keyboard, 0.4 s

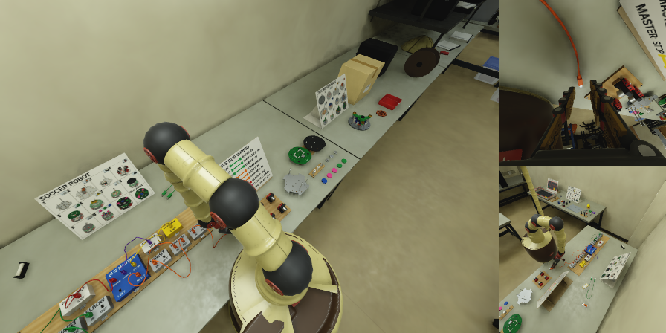R -20 999 358, 55 82 15, 5 -21 98, 31. Base. Camera 1077, 0 80 61, 100 0 0

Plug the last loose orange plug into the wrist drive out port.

> f26 k1 q1 l2
